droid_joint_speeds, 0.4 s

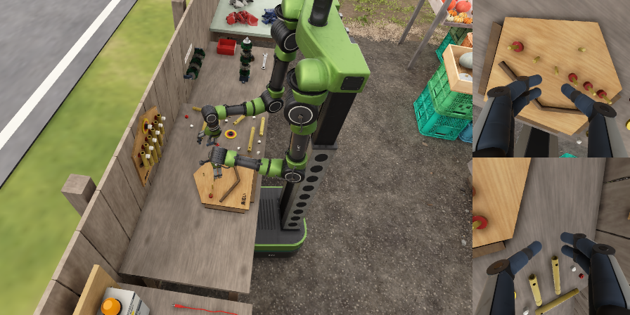R joints -18 -3 98 6 -107 28, 464 -117 901, 44 -7 -89, 88 -14 45, 29, tips 0 -24 145, 12 23 146, -12 23 146. L joints -12 -12 107 35 -77 115, 392 93 907, -1 2 -100, 27 -96 -2, 30, tips 0 24 145, 12 -23 146, -12 -23 147. Torso joints 773. Base. Camera 346 1009 2225, -4 -61 -79, -100 1 4

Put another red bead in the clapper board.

[0.72, 0.40, -0.44, -0.70, 0.08, -2.50, 0.77, 0.000, 0.000, 0.000, 0.000, 0.000, 0.000, 0.000, 0.000, 0.000, -0.77, 0.36, -0.37, -0.35, 0.36, 0.72, 0.76, 0.000, 0.000, 0.000, 0.000, 0.000, 0.000, 0.000, 0.000, 0.000, 0.000, 0.000, 0.000, 0.000]
